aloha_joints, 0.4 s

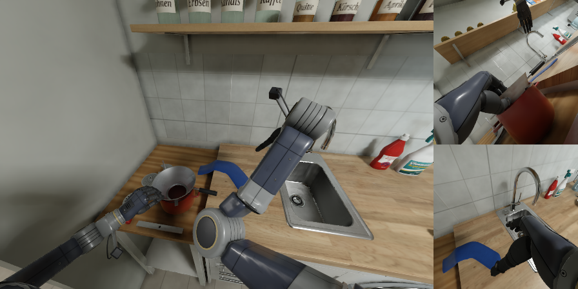R joints -46 75 45 104 -60 -98 28, 547 -162 1205, 39 39 -84, 60 -80 -9, 96, tips 15 -12 123, 21 106 124, 4 106 125, -13 107 122, -28 104 102. L joints 97 66 -123 92 12 42 33, 465 261 971, 67 -46 -58, -37 47 -80, 0, tips 16 -42 123, 20 -55 125, 2 -49 124, -13 -52 121, -28 -57 109. Torso joints 630. Base. Camera 121 7 1507, 81 4 -59, 5 -100 0
[1.687, 1.151, -2.144, 1.609, 0.204, 0.728, 0.584, 0.00, 0.016, -0.042, 0.123, 0.020, -0.055, 0.125, 0.002, -0.049, 0.124, -0.013, -0.052, 0.121, -0.028, -0.057, 0.109, -0.806, 1.316, 0.778, 1.821, -1.049, -1.714, 0.491, 1.00, 0.015, -0.012, 0.123, 0.021, 0.106, 0.124, 0.004, 0.106, 0.125, -0.013, 0.107, 0.122, -0.028, 0.104, 0.102, 0.630, 0.000, 0.000, 0.000]

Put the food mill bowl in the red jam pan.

[1.692, 1.150, -2.143, 1.609, 0.206, 0.739, 0.583, 0.00, 0.016, -0.039, 0.123, 0.020, -0.058, 0.125, 0.003, -0.053, 0.124, -0.013, -0.055, 0.121, -0.028, -0.060, 0.109, -0.806, 1.316, 0.778, 1.822, -1.049, -1.714, 0.491, 1.00, 0.015, -0.012, 0.123, 0.021, 0.106, 0.124, 0.004, 0.106, 0.125, -0.013, 0.107, 0.122, -0.028, 0.104, 0.102, 0.630, 0.000, 0.000, 0.000]
